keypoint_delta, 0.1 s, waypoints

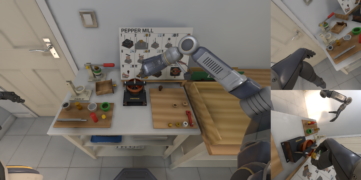R 55 392 441, -24 84 49, -90 1 -44, 9, tips 15 30 124, 15 63 125, 7 45 63, -10 42 56, -22 42 51. L -477 382 218, 0 100 0, 0 0 -100, 96, tips 15 12 123, 21 -106 124, 4 -106 125, -13 -107 122, -28 -104 102. Base. Head 0 49. Camera 579, 0 75 66, 100 0 0

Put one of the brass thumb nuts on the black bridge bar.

R501501500484500493502500499t502515496i502486496r501499501l501499500 L500500500499501500499500500 B500500500 E501500
